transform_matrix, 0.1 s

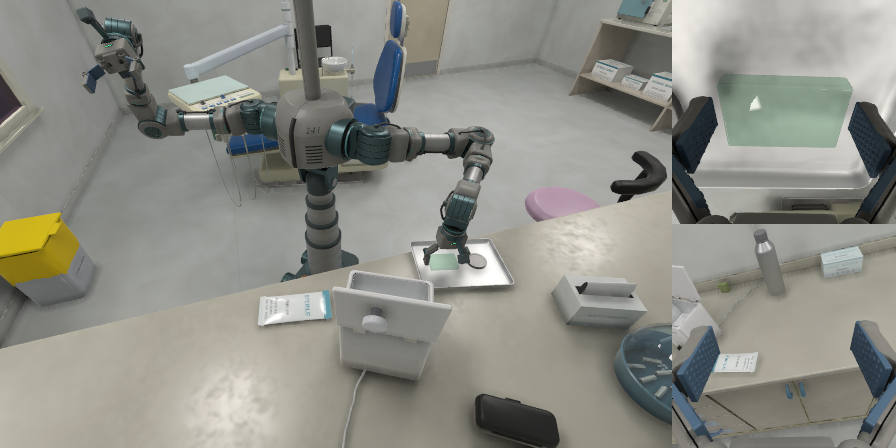R 450 -242 539, 69 67 -27, 65 -74 -17, 96. L 126 525 14, 0 -2 -100, 52 -85 1, 96. Base. Camera 851 576 773, -64 -38 -67, -49 87 -3
right matrix: 0.311 0.651 0.693 0.450 0.056 -0.740 0.670 -0.242 0.949 -0.170 -0.266 0.539; gripper: 0.096
left matrix: 0.855 0.519 -0.003 0.126 0.519 -0.855 -0.016 0.525 -0.011 0.012 -1.000 0.014; gripper: 0.096
base: 0.000 0.000 0.000

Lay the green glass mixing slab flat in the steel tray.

right matrix: 0.310 0.651 0.693 0.450 0.056 -0.740 0.670 -0.242 0.949 -0.169 -0.266 0.539
left matrix: 0.855 0.519 -0.003 0.127 0.519 -0.855 -0.017 0.524 -0.012 0.013 -1.000 0.016
